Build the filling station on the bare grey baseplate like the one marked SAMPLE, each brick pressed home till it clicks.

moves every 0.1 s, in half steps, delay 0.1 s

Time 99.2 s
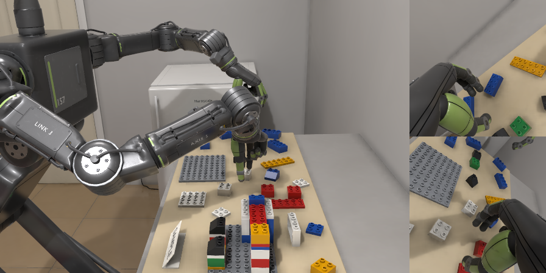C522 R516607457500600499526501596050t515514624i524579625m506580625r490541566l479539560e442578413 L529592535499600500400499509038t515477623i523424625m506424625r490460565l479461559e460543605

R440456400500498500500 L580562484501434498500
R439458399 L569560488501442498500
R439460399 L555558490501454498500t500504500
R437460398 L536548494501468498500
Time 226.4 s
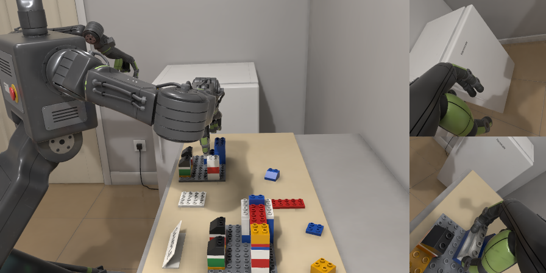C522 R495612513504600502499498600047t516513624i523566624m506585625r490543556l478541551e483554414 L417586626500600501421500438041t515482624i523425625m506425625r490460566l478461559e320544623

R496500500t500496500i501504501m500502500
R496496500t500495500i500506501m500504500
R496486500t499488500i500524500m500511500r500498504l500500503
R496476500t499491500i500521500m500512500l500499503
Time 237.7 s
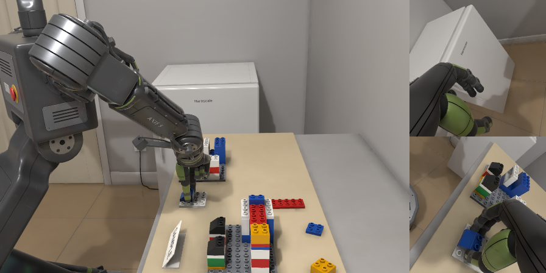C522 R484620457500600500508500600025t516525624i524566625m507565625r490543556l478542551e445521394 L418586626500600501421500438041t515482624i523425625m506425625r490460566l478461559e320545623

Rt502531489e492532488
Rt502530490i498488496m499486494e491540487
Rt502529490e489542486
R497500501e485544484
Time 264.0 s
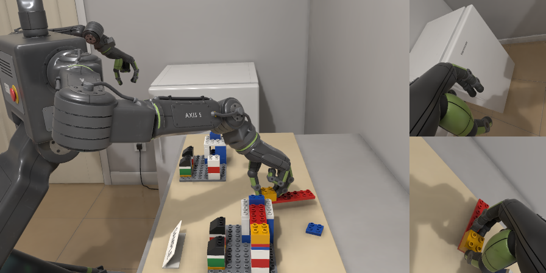C522 R531612440498600500597502523026t515524624i523565625m506565625r490543556l478542551e447545390 L417586626500600501422500438041t515482624i523425625m506425625r490460566l478461559e320545623

R537490462501452498500e534506511
R537492462501450498500
R538496460501446498500
R540498461501444498500
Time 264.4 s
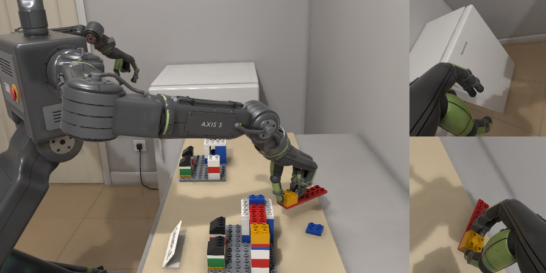C522 R540610431499600500583501556026t515524624i523564625m506565625r490543556l478542551e451543392 L418586626500600501421500438041t515482624i523425625m506425625r490460566l478461559e320545623

R537498462501446498500
R533502467501452498500
R522506475498464499500
R511506485498478499500
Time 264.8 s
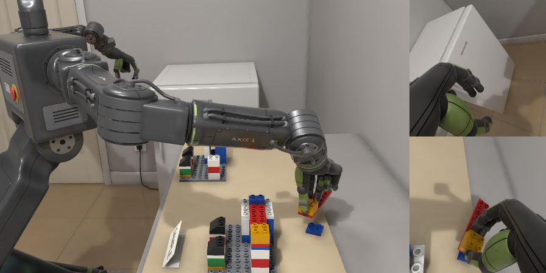C522 R549611423499600501555500583026t515524624i523564625m506565625r490543556l478542551e464547398 L418586626500600501421500438041t515482624i523425625m506425625r490460566l478461559e320545623

R501504494
R496500498
hold
R495498502500500500500t502525492i499488496
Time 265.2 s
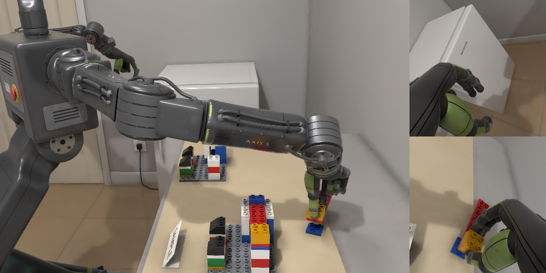C522 R551612421499600500547500589026t515524624i523564625m506565625r490543556l478542551e469547401 L418586626500600501421500438041t515482624i523425625m506425625r490460566l478461559e320545623

hold
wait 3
R492496503
hold
hold
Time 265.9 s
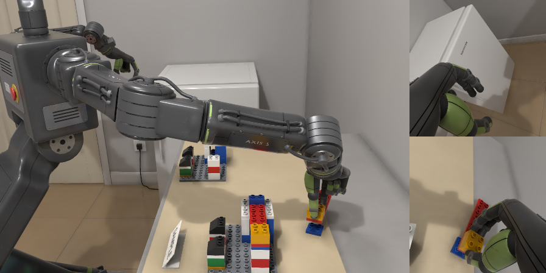C522 R551612421499600500546500589026t515524624i524564625m507565625r490543556l478542551e469547401 L418586626500600501421500438041t515482624i523425625m506425625r490460566l478461559e320545623

R493506501501500498500
R493514501502500496500
R494518499502500496500
R494518499502500496500
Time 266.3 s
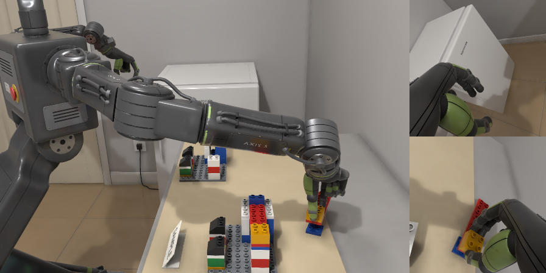C522 R551613421501600501547499588026t515524624i524564625m507565625r490543556l478542551e468547401 L418586626500600501421500438041t515482624i523425625m506425625r490460566l478461559e320545623

R495514502
R494510504
R494504504
hold
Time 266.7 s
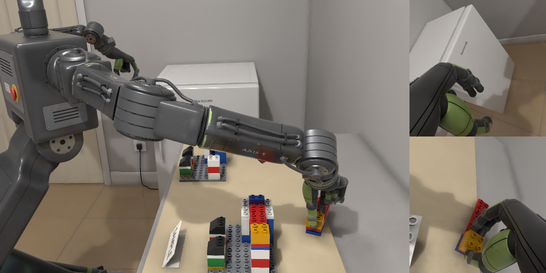C522 R551617421502600501547498588026t515524624i524564625m507565625r490543556l478542551e469547401 L418586626500600501421500438041t515482624i523425625m506425625r490460566l478461559e320545623

hold
R493506501t502531490i498485495m499485493
R493512501t503533488i497484494m499484492
R493516501
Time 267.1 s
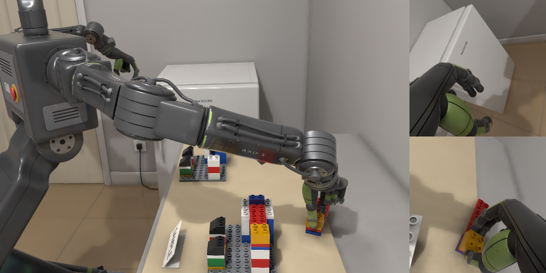C522 R551618421503600501547497588025t515524624i524564625m506564624r490543556l478542551e469547401 L418586626500600500421500438041t515482624i523425625m506425625r490460566l478461559e320545623

R495520502
R493522501
R493526501t504534488m499486495
R493528501
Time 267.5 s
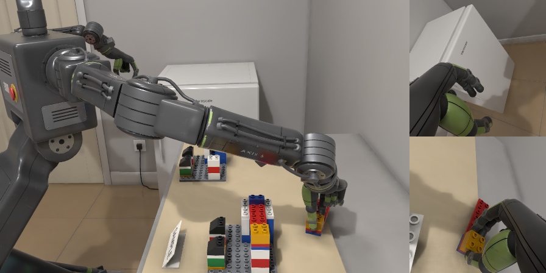C522 R551619421503600502547497588025t514523624i523563625m506563624r490543556l478542551e470547402 L417586626500600500421500438041t515482624i523425625m506425625r490460566l478461559e320545623

R492526498499500502500
hold
hold
R491512500t504534489i499486496
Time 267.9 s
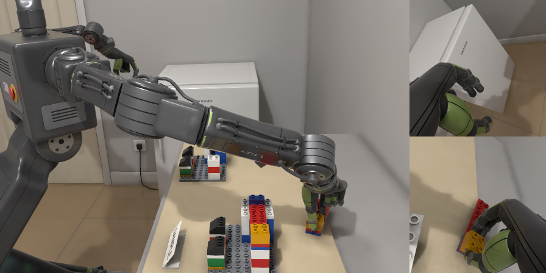C522 R551619421503600502547496588025t514523624i523563624m506563624r490543556l478542551e470547402 L417586626500600500421500438041t515482624i523425625m506425625r490460566l478461559e321545624

R489496506t504532490i499487496m500488496
R477478522499496502500t504530490i499487496
R458460543500492500500t504529491i498488496m500488496
R441448565501488498500t503528491m499488495e464504479
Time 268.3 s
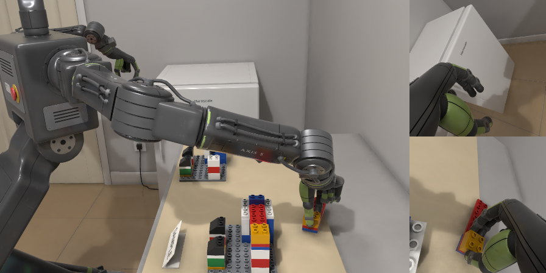C522 R549616424502600501545498589026t515523624i524564625m507564625r490543556l478542551e467547400 L418586626499600501421500438041t515482624i523425625m506425625r490460566l478461559e320545624

R428452584500486500500t503527492
R423462590500484500500
R422470592502484501500
R422474592502484501500
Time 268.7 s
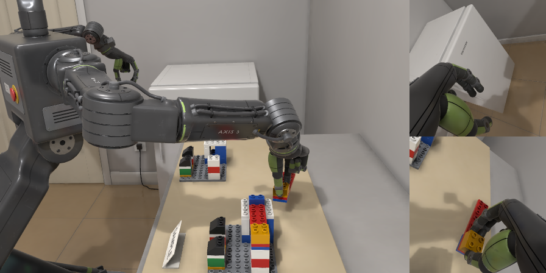C522 R535607441503600502536498593026t515523624i523564625m506564625r490543556l478542551e457547394 L418586626500600500421500438041t515482624i523425625m506425625r490460566l478461559e320545623

R422476592502484501500
R422478592502484501500
R422480592502484501500
R422480592502484501500e521504507
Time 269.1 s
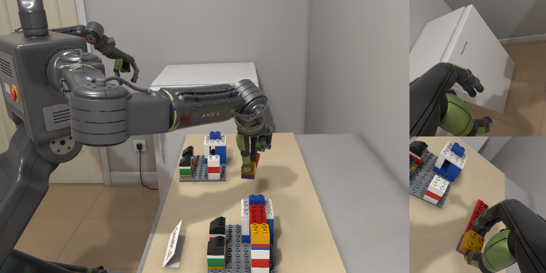C522 R519603461502600503524497597026t515523624i523564625m506564625r490543556l478542551e453545392 L418586626500600501421500438041t515482624i523425625m506425625r490460566l478461559e320545623

R423482590502484501500e525506512
R432484581502484501500
R443490566500488500500
R458498549500492500500t502526492i499488496
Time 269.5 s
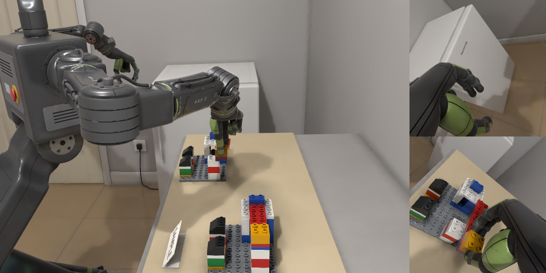C522 R504599479501600503513497599026t515523624i523564625m506564625r490543556l478542551e456545394 L418586626500600501421500438041t515482624i523425625m506425625r490460566l478461559e320546623

R472504531502494501500
R484504515
hold
hold
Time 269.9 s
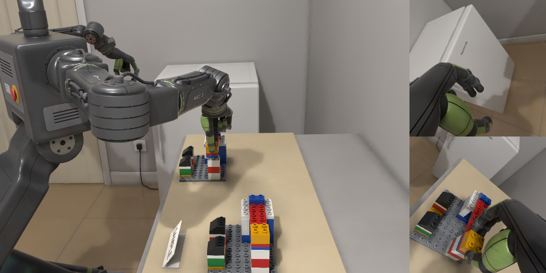C522 R500600485501600504510496599026t515523624i523564625m506564625r490543556l478542551e460545395 L418586626500600501421500438041t515482624i523425625m506425625r490460566l478461559e320546623

hold
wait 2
R500500500
hold
hold
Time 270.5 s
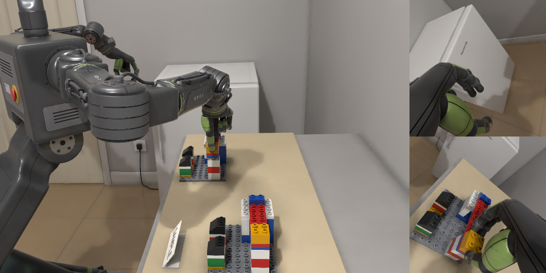C522 R500600485501600504510496599026t515523624i523564625m506564625r490543556l478542551e460545395 L418586626500600501421500438041t515482624i523425625m506425625r490460566l478461559e320546623

hold
R496502505501500498500
R497504507
R497506507501500498500
R497506503
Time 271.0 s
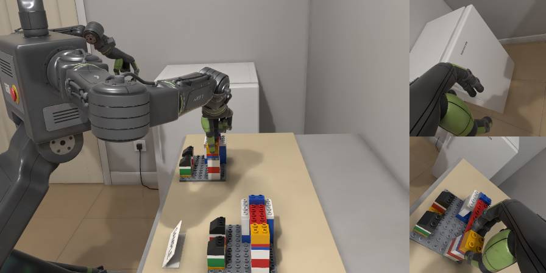C522 R500601486502600504510496599026t515523624i523564625m506564625r490543556l478542551e460545396 L418586626500600501421500438041t515482624i523425625m506425625r490460566l478461559e320546623

R496504500
hold
hold
R498502499
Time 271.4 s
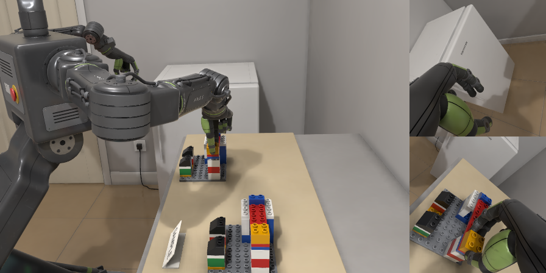C522 R500601486502600505510495599026t515523624i523564625m506564625r490543556l478542551e460545396 L418586626500600501421500438041t515482624i523425625m506425625r490460566l478461559e320546623

hold
R498502499
hold
hold
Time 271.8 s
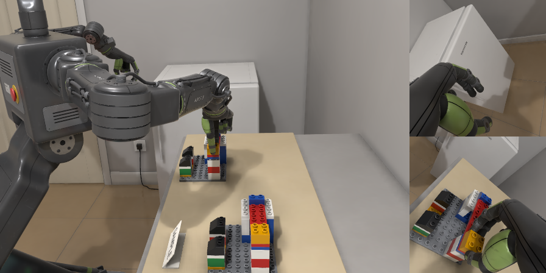C522 R500601486502600505510495599026t515523624i523564625m506564625r490543556l478542551e460545396 L418586626500600500421500438041t515482624i523425625m506425625r490460566l478461559e320546623

R496508500t503532489i498485495m499485493
R496514500t504533488i498484494
R496518500t504534488
R497522501
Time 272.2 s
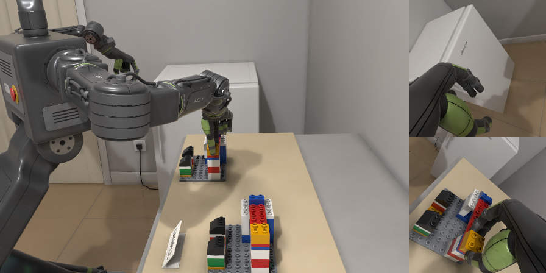C522 R500602486502600505510495599025t515523624i524563625m506564624r490543556l478542551e460545396 L417586626500600501421500438041t515482624i523425625m506425625r490460566l478461559e320546623

R496524500
R496528498
R496530498
hold
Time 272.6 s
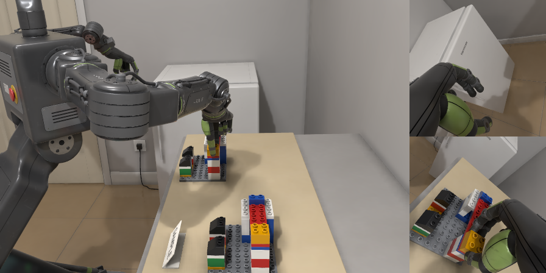C522 R500603486503600505510494599025t514522624i524562624m506563623r490543556l478542551e460545396 L417586626500600501421500438041t515482624i523425625m506425625r490460566l478461559e320546624

hold
R496516498t502519496i499493498m500493498
R496504498497498501500t500501500i500500501m500499500
R496502498t500498500i500502500m500502500
R496498498t500496500i500504500m500504500
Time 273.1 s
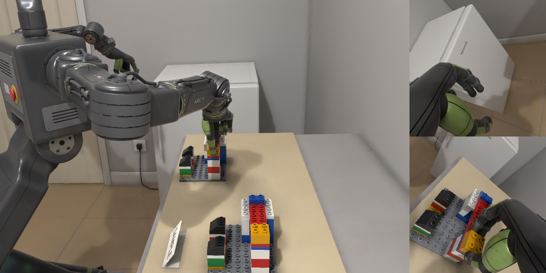C522 R500603486502600505510495599027t515521624i524563624m507563624r490543556l478542551e461545396 L418586626500600500421500438041t515482624i523425625m506425625r490460566l478461559e321546624

R496480500500498500500t500494499i500509500m500509500r500499502l500499501
R497462503500490500500t500496500i500511501m500510501r500498504l501497503
R500458509498470499500t500499500i500508501r500499503l500499504
R505466518497448501500t500502500m500503501r500499506l500499503
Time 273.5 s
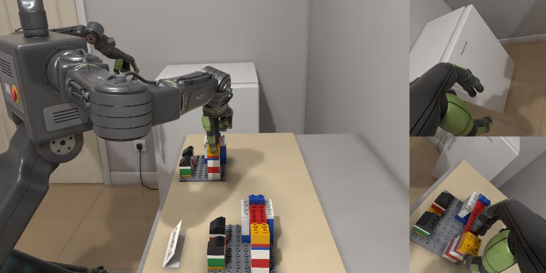C522 R500599486502600505506495600040t515516624i524571625m507572624r490542558l478541552e461545396 L418586626500600501421500438041t515482624i523425625m506425625r490460566l478461559e320546623

R509480524497436501500l500501504
R510492527497430501500t500502500r500499505l501499505
R509500524498428499500r500499503
R507502523498430499500r500500502
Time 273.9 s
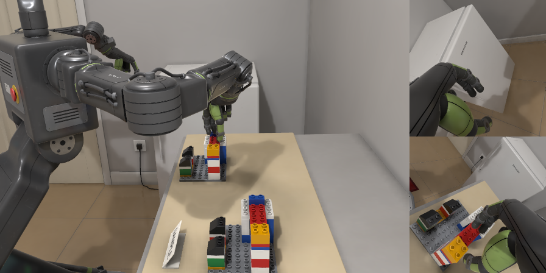C522 R503594490499600503463497593042t515518624i524575625m507575625r490541564l478540557e474546405 L418586626500600501421500438041t515482624i523425625m506425625r490460566l478461559e320546623

R509506524496430498500r500500501e571502575
R509508524496430498500e567500579
R509512524498430499500e559502582
R509514524499430497500e552504583
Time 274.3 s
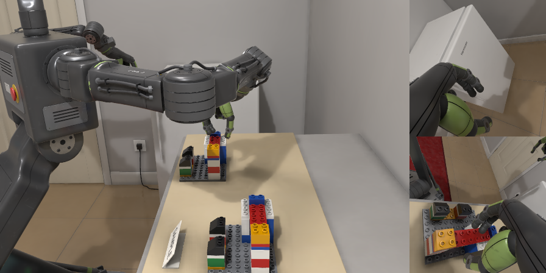C522 R505595495499600501421499561041t515518624i524575625m507575625r490540566l479539559e488546420 L418586626500600501421500438041t515482624i523425625m506425625r490460566l478461559e320545623

R508514521499438497500e542504577
R505516518499450497500
R501518512499464497500
R498518508499476497500
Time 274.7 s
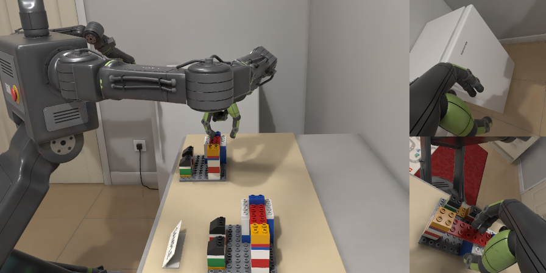C522 R507599500500600500402500520041t515519624i524575625m507575625r490540566l479539559e496546434 L418586626500600500421500438041t515482624i523425625m506425625r490460566l478461559e320546623

R498518504498488499500
R497518501
R500518500
R502524501501500498500
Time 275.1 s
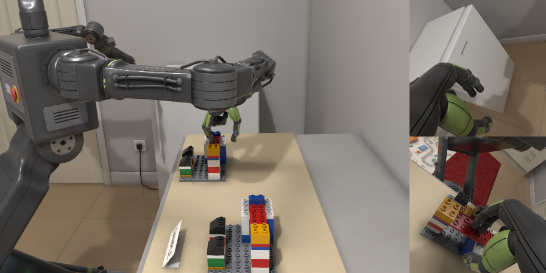C522 R508602501500600499400500508041t515519624i524575625m507575625r490540566l479539559e498548439 L418586626500600501421500438041t515482624i523425625m506425625r490460566l478461559e320546623

R503530499
R501528498m500502501
R501526498
Ri500503501
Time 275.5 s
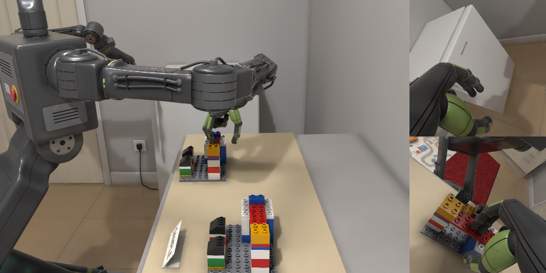C522 R508603501499600500400499508040t515518624i524573625m507574623r490540566l479539559e498549439 L417586626500600501421500438041t515482624i523425625m506425625r490460566l478461559e320546623

Ri500504501m499503503
hold
R498524499
R496514500i500504502m500503504
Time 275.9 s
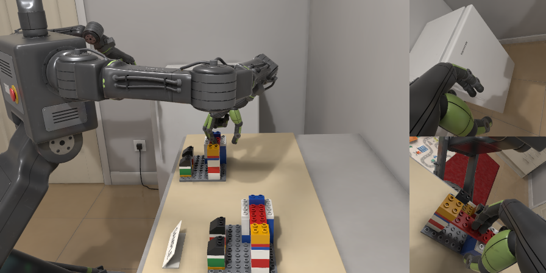C522 R508603501498600500400498507040t515518624i523574625m506574624r490540566l479539559e498549439 L417586626500600501421500438041t515482624i523425625m506425625r490460566l478461559e320546624

R492504498
R491502500i500505501
R494502499498504495500
R495490496499512497500m500505502
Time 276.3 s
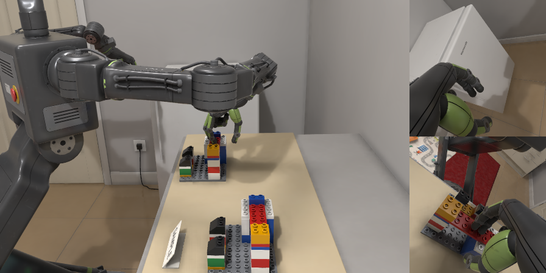C522 R508603501499600500400499508040t515518624i523574626m506573626r490540566l479539559e498548439 L418586626500600500421500438041t515482624i523425625m506425625r490460566l478461559e320546623

R501476489499524497500i501505500
R507460481499540497500m500502500
R511452476501554498500i500498500m500498498
R513450471500562500500i500497500e473486444
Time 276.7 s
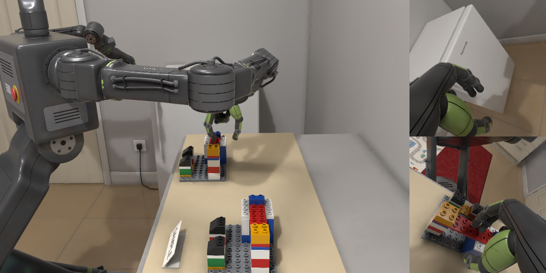C522 R509598499500600499403501525045t515518624i524579626m506578628r490540566l479539559e496547434 L418586626500600500421500438041t515482624i523425625m506425625r490460566l478461559e320546623

R514452469500566500500e468486446
R516452470501570498500i500498499m500499499
R516454470501570498500
R516454470500568500500
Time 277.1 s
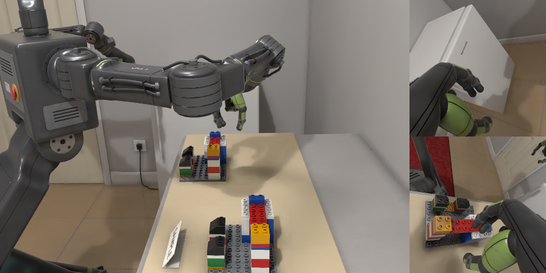C522 R513588492500600499426501567042t515518624i524576626m506575626r490540566l479539559e488544420 L418586626500600501421500438041t515482624i523425625m506425625r490460566l478461559e320545623

R516454470500566500500
R514458474500560500500
R510462478501550498500
R507470485501536498500
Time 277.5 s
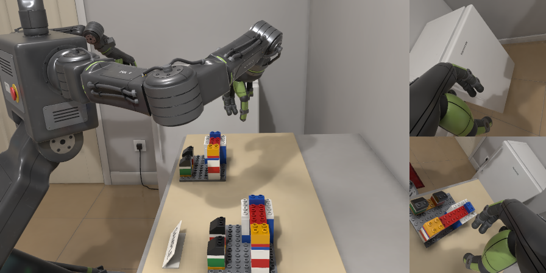C522 R517579486500600500466500594041t515518624i524575625m506575625r490540566l479539559e479544410 L418586626500600501421500438041t515482624i523425625m506425625r490460566l478461559e320545623

R502478490500524500500
R500488496500512500500
R498494499500504500500
hold
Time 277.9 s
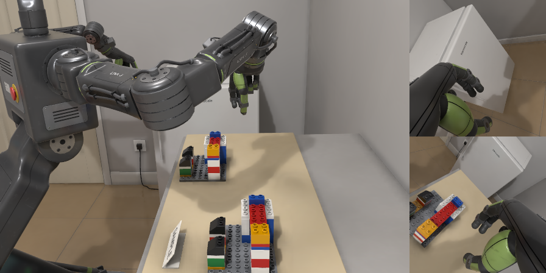C522 R519574483500600500486500599041t515518624i524575625m506575625r490540566l479539559e476544407 L418586626500600501421500438041t515482624i523425625m506425625r490460566l478461559e320545623

hold
hold
hold
hold
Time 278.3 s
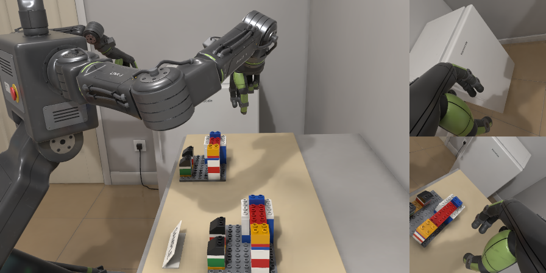C522 R519574483500600500486500599041t515518624i524575625m506575625r490540566l479539559e476544407 L418586626500600500421500438041t515482624i523425625m506425625r490460566l478461559e320545623

hold
hold
hold
hold
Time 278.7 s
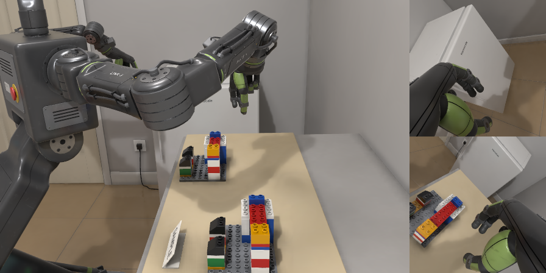C522 R519574483500600500486500599041t515518624i524575625m506575625r490540566l479539559e476544407 L418586626500600501421500438041t515482624i523425625m506425625r490460566l478461559e320545623

done
